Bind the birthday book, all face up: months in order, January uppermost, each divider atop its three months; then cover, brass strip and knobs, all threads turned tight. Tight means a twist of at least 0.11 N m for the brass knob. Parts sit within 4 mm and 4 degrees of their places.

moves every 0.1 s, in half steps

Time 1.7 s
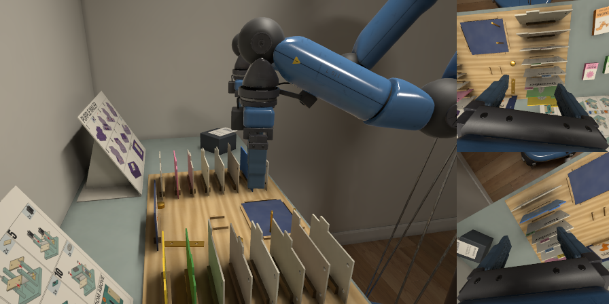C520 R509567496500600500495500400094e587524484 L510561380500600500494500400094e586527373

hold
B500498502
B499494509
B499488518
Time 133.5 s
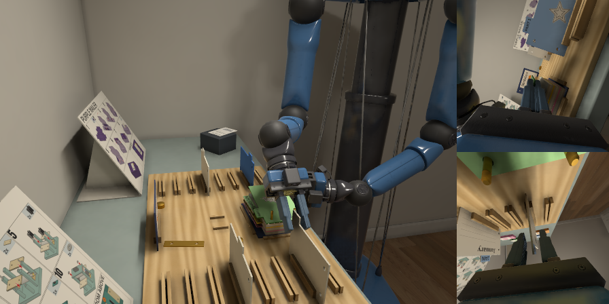C520 R535598388515567428598500521028e553568505 L533604450400496508497599513002e658570472

R500500500
R500500500500500500472 L500500500500500500514
hold
hold
hold
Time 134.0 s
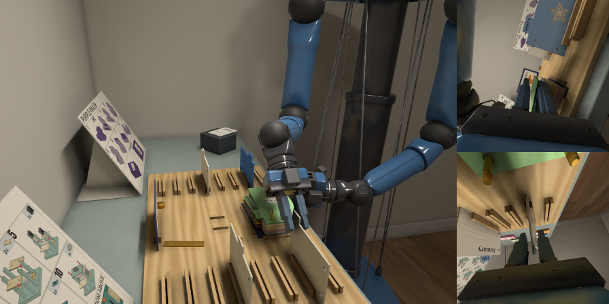C520 R535598388515567428598500521016e553568505 L533604450400496508497599513016e658570472

hold
hold
hold
hold
R500480500 L499498516
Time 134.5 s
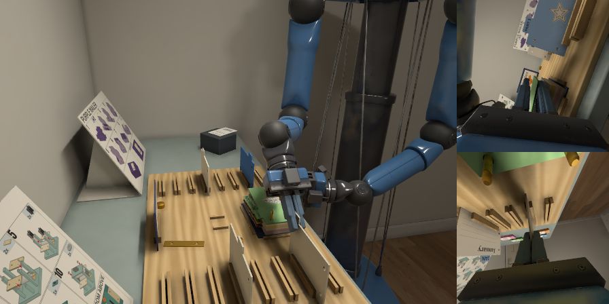C520 R535597388515567428598500521007e553568505 L533604451400496508497599513016e658570472

R500462502 L500498531
R494446511499500494500 L501498541
R485436521499502485500 L505494544
R472432537499504477500 L515478534497502503500
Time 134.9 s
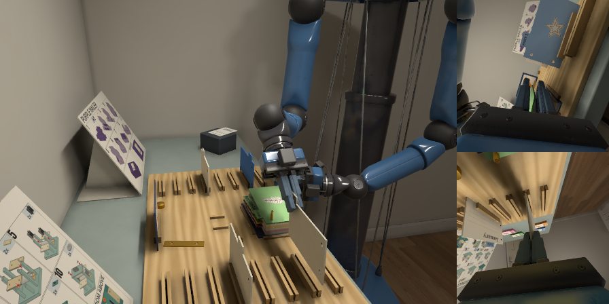C520 R533585391519566427598493520007e552567504 L534602459400496508497599513016e661570472

R463430547498504471500 L523460515496504507500
R460430555499504467500 L521444486493506515500
R457428556499504465500 L512430462487508524500
R458428554499504465500 L505424448484510527500
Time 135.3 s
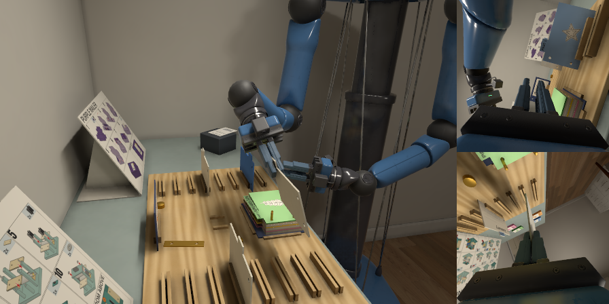C520 R524569403532559426594469516007e548567506 L537589455402484514484599506016e664569474

R460430555497504465500 L502422443485510530500
R467434556498504463500 L502422441485510532500
R475434558500504463500 L504420444483510531500
R481436559499504465500 L504420444483510531500
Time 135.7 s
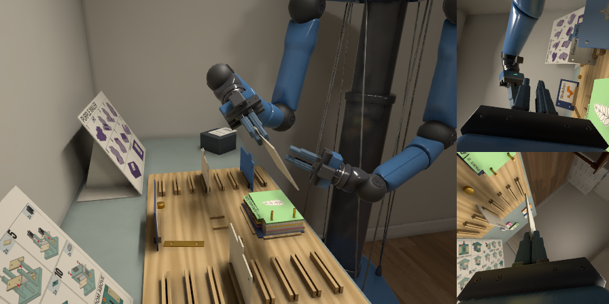C520 R517554416544548424583445514007e543567507 L538572442410464525462593496016e656570472

R485436558499504465500 L504422444483510531500
R487436559500504463500 L501426447485510530500
R486440556499504465500 L495432458488508526500
R485446550499504469500 L482442478490506518500
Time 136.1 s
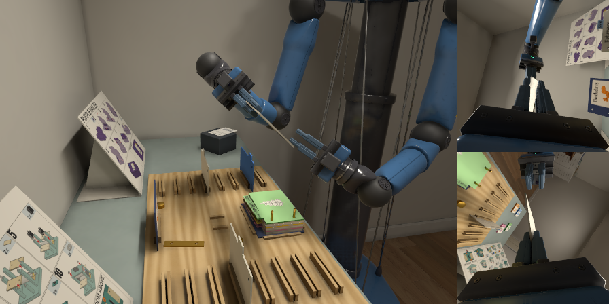C520 R514541429552535422566426511007e539566510 L537557432421450536444582490016e645569463

R489456541497502475500 L470452498494504509500
R495474523499502485500 L460462514
L457466521500500502500
L461472518
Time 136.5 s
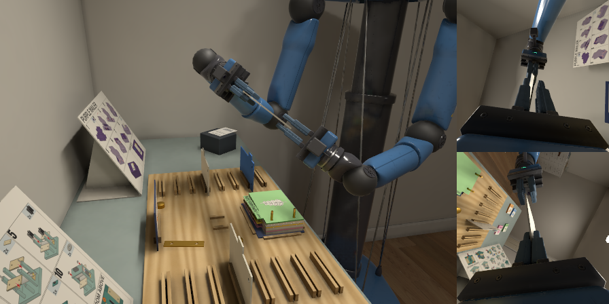C520 R513537433554530421560420511007e538566511 L528548435423448538441580489016e638567459

L468478514
L482488508
hold
hold
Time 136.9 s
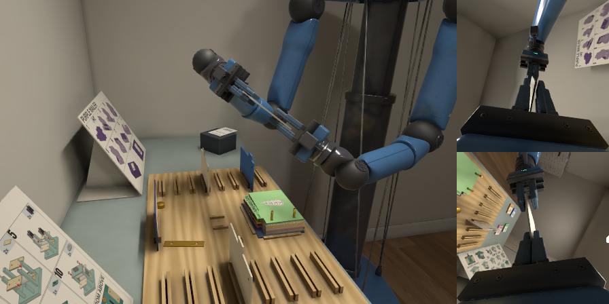C520 R513537433554530421560420511007e538566511 L525546436423448538441580489016e637567459

hold
hold
L500500500500500500484
hold
hold
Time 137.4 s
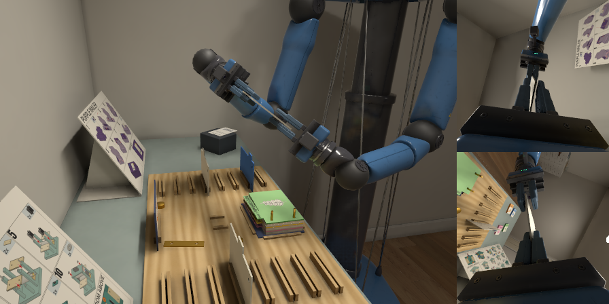C520 R513537433554530421560420511007e538566511 L525546436423448537441580489009e637567459

hold
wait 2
R500500500500500500522
hold
hold
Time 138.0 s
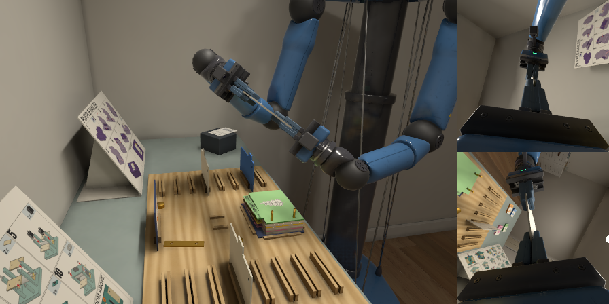C520 R513537433554529421559420511007e538566511 L525546436423449537441580489002e637567459

hold
hold
hold
R493494505 L508506500
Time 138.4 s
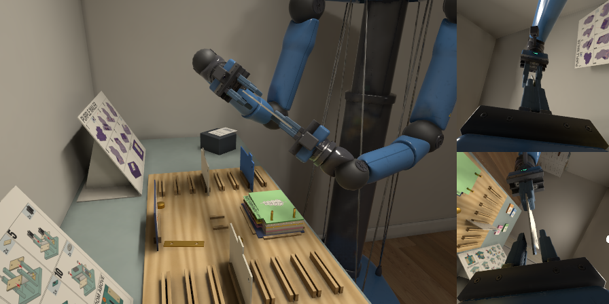C520 R513537433554529421559420511029e538566511 L526546436423448537441580489002e637567459

R476484509 L523516499
R461488510499498504500 L531528500503498497500
R455504511499498512500 L532538503504496493500
R453532508500500520500 L525546509507496487500
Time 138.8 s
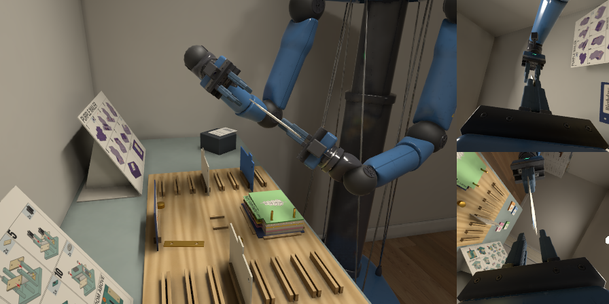C520 R505536435553531421562423511029e532564510 L531552436421450535444582489002e642568462

R456558505500500529500 L511550517511494480500
R456572503501498535500 L501554523514492474500
R456578503500498537500 L501554525514490474500
R460576506503498535500 L501554523514490474500
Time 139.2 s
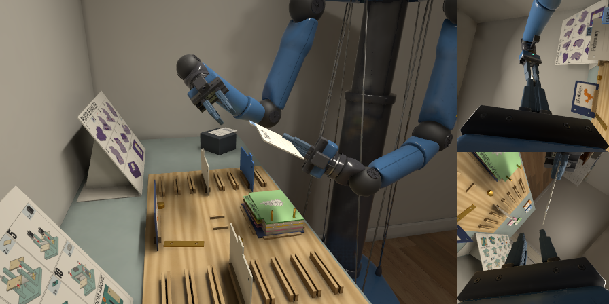C520 R495550435545543422579440513029e532564511 L533564441411462526459591495002e650570468

R465572513503498535500 L501556523514492472500
R471562522503498535500 L501556523514492472500
R478550536505496536500 L501556523514490474500
R484542548505494534500 L503556523514490474500
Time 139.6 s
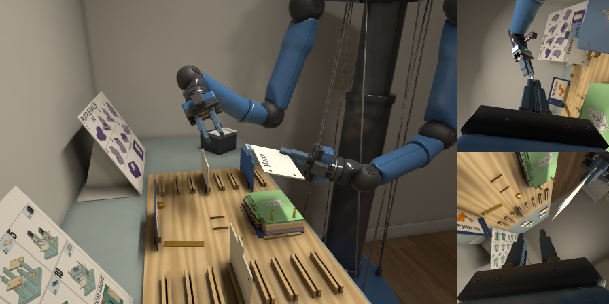C520 R489564441534556424592463514029e536566513 L533576446404479517479598503002e658570473

R487538550505492534500 L503556523514492474500
R489538551505492534500 L502556521513492476500
R489538551507494534500 L501554515510494482500
R488536546505494532500 L502552509506496489500
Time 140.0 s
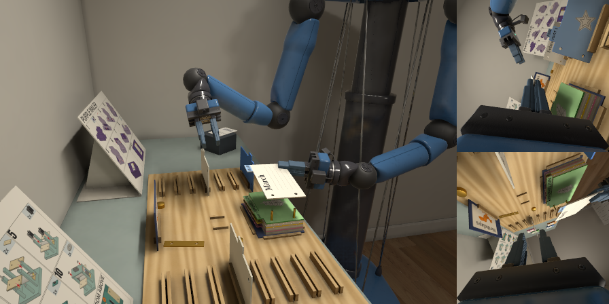C520 R486573452522566428597487518029e542568517 L533589450401494509495599512002e662569474

R489530541504494528500 L501544504
R492520527504496519500 L500530502
R497508512
L500502500
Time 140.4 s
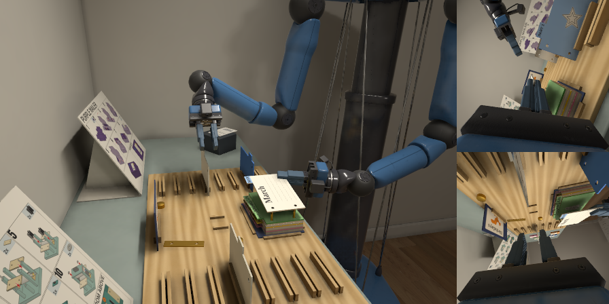C520 R484578458515570430598501521029e546569519 L533596450400496509497599513002e661569473

hold
hold
R497516514
R494536527 L500500502
R492550537 L499502504
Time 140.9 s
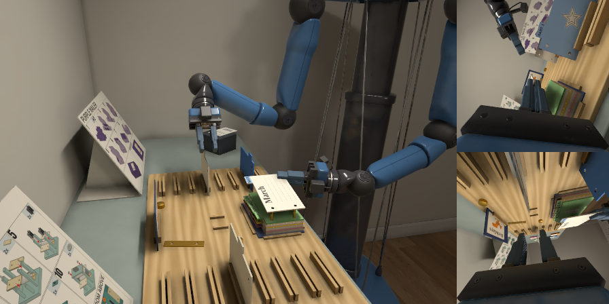C520 R484582461515570430598500521029e547569520 L533596451400496509497599513002e661570473

R491556543 L500506502
R492556537 L500508500
R494550527 L500508500
R496540518 L500508500
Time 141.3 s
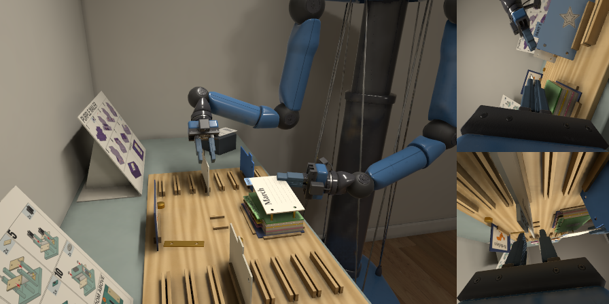C520 R482595469515570430598500521029e551569522 L533598451400496509497599513002e660570473

R498530510 L500508500
R499516504
L500500500
hold
R500500500
R500500500500500500472 L500500500
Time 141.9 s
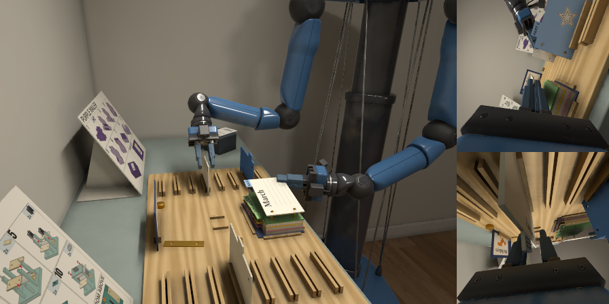C520 R482598470515570430598500521029e551569522 L533599451400496509497599513002e660570473

L500502500
L500504500
L500508500
L502512500
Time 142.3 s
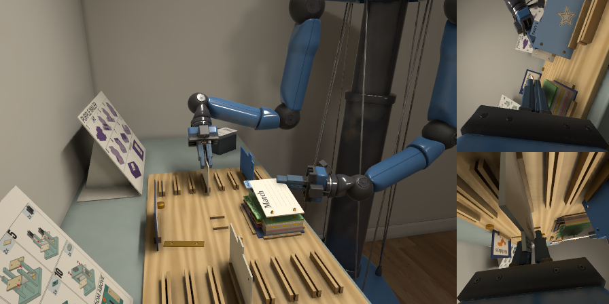C520 R482598470515570430598500521007e551569522 L533600451400496509497599513002e659570473

L502514500
L500514500
L500510500
L500506500
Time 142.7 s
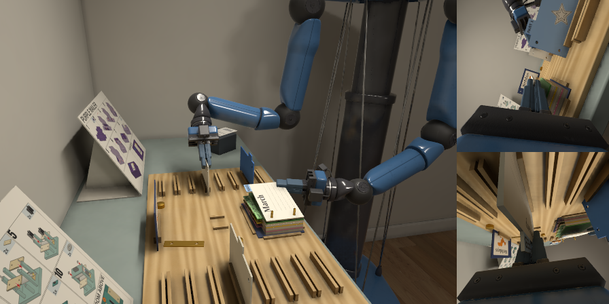C520 R482598470515570430598500521006e551569522 L533602451400496509497599513002e658570472

hold
hold
hold
L500500500500500500514
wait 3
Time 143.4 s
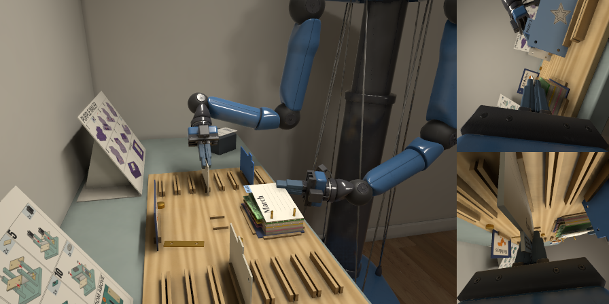C520 R482598470515570430598500521006e551569522 L533603451400496509497599513002e658570472

hold
hold
R500488500 L500500508
R500470500 L500500520
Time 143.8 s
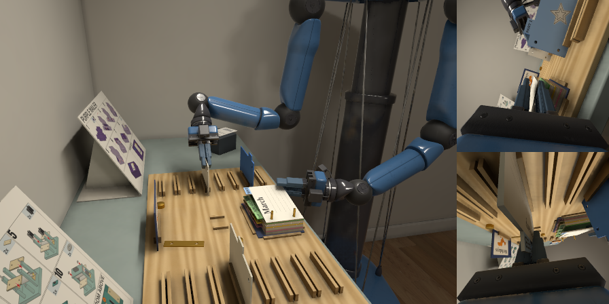C520 R482596470515570430598500521006e551569522 L533603452400496509497599513016e659570472

R498450491498502498500 L501498533
R496432479495506493500 L501498541
R492422461493512486500 L506490538
R486416444490516481500 L516478528498502502500
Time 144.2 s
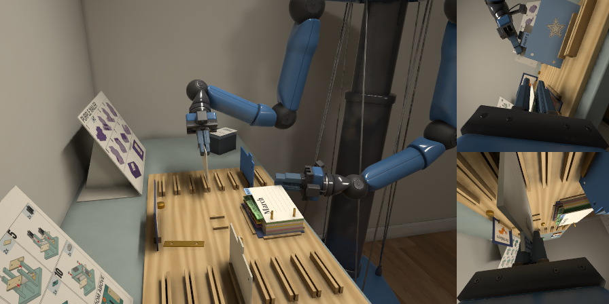C520 R481583466515568428599495516006e547569521 L534602459400496509497599513016e661569473

R482412431486518479500 L523464509494504507500
R483412429485520476500 L520448484493506515500
R485414429485520476500 L512436464489506522500
R490416430487518477500 L504430452486508526500
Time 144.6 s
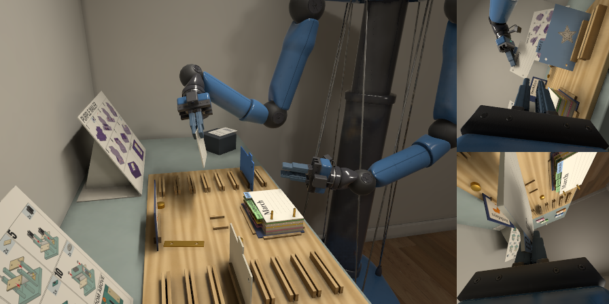C520 R477564450514557419598479503006e537566517 L538592457402487513487599507016e665569475

R507424432491512474500 L501428447486510528500
R531438433494504470500 L501430447486510528500
R553450434497498467500 L503430447486510528500
R569456437499492465500 L503430447483510529500
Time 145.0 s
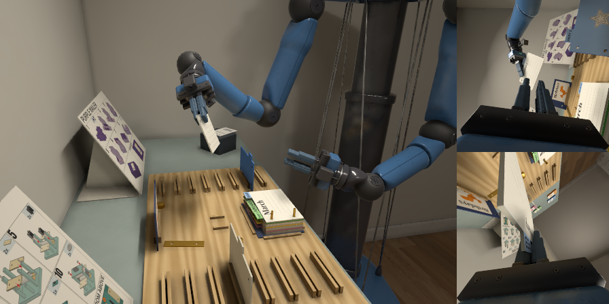C520 R483550435522550416591458500006e531564511 L538576445408469523468595498016e657570472

R577458439501488465500 L503430447485508530500
R577458437502486464500 L503430449486508528500
R577460437502486464500 L500432455486508526500
R575458438502488464500 L494438462489508522500
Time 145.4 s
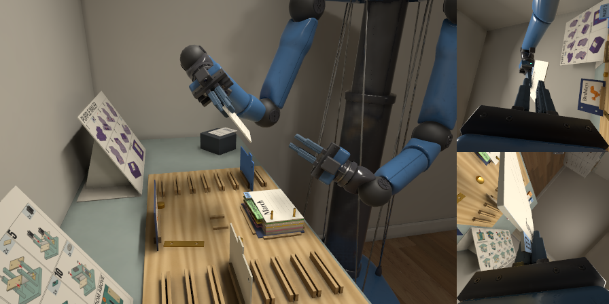C520 R500541421543542420576435507006e529562504 L538561434418453533448585491016e647569464

R570460443501490467500 L484448478492506517500
R560466451500490471500 L471460500494502509500
R542476468500494480500 L464466515497500503500
R519488488 L459468520
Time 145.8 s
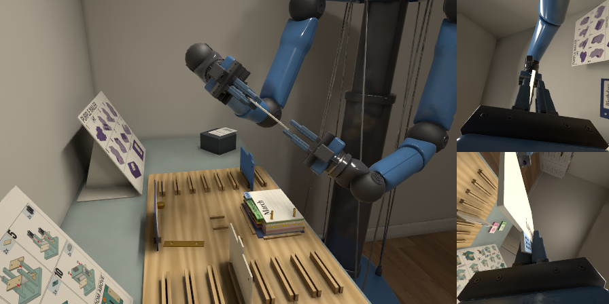C520 R513534410556532424560421511006e530560498 L533551433423448537441580489016e640568460

R502496500498500498500 L461474520
R498500502 L468478518
L477484511
hold
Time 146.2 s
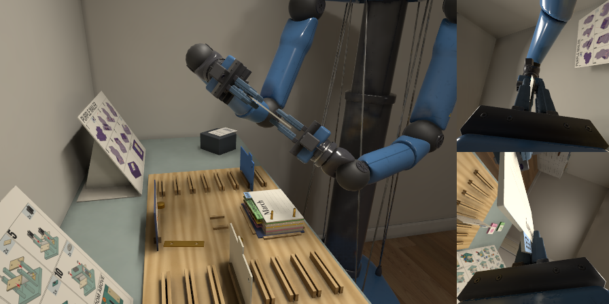C520 R513533410556531423559420511006e530560498 L526546436423448537441580489016e637567459

hold
hold
hold
L500500500500500500484
hold
